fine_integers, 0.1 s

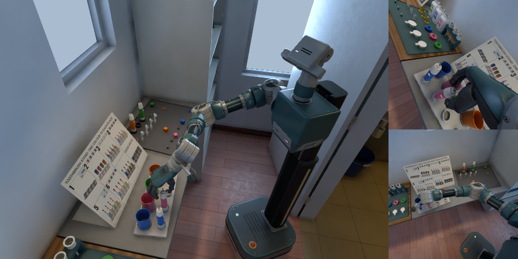R 656 57 139, 1 -3 -100, 100 6 1, 40, tips 15 20 124, 24 74 125, 6 74 125, -10 40 65, -21 39 57. Base. Camera 749 643 1002, -26 -70 -66, -94 33 2
65623,5738,13861,21404,22649,-190,3971,1517,1957,12434,2399,7438,12541,603,7418,12492,-958,4038,6548,-2148,3910,5715,0,0,0

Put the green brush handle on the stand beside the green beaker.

65556,5076,16611,21400,22650,-208,4153,1541,1866,12435,2418,7518,12553,596,7486,12489,-964,4021,6613,-2135,3912,5845,-3,26,-3
